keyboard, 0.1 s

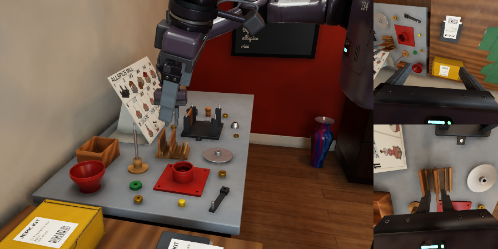R -59 430 1006, 0 100 0, 99 0 -12, 23. L -19 157 486, -19 95 24, -23 20 -95, 110. Base. Camera 553, 0 40 92, 100 1 0

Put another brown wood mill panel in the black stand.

R> f3 s1
